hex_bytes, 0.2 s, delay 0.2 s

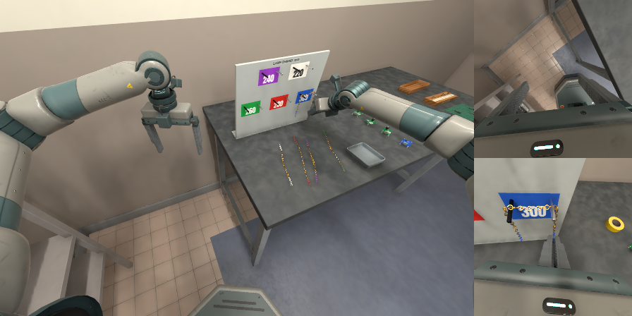R 355 463 727, -12 71 70, 98 0 17, 6. L -197 421 434, 0 100 0, 100 0 -6, 128. Base. Camera 1384, 0 73 68, 100 0 0

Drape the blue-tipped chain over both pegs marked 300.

800800800800800800FFF800800800800800800000800800800
